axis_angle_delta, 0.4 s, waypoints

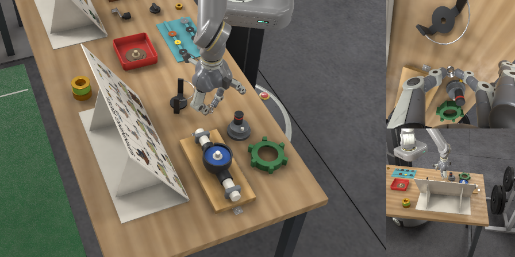R 501 -39 64, -4 3 -100, -80 60 5, 15, tips 0 -20 175, 30 112 167, 0 19 177, -30 110 169. Camera 1629 29 1272, -65 -7 -76, -14 99 3

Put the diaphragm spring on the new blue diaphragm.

position: 7.0 1.6 4.9; rotation: 0.02 0.72 0.70 0.6; gripper: 0.0; thumb: 0.0 0.8 -0.3; index: 0.0 -1.3 0.7; middle: 0.0 -1.3 -0.5; ring: 0.0 -1.1 0.7
